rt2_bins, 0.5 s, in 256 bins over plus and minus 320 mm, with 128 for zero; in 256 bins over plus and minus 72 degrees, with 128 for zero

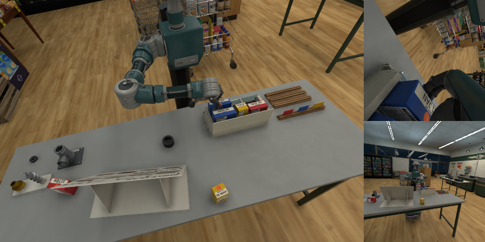R 375 113 943, 13 47 -88, -99 0 -15, 38, tips 15 20 124, 24 73 126, 6 73 126, -10 43 56, -22 42 51. Base. Camera 954 -139 1603, -63 6 -78, 22 97 -11

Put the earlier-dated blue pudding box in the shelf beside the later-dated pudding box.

0 128 128 130 128 128 128 136 127 120 129 128 133 129 128 133 129 128 128 128 128 128 128 128 128 128
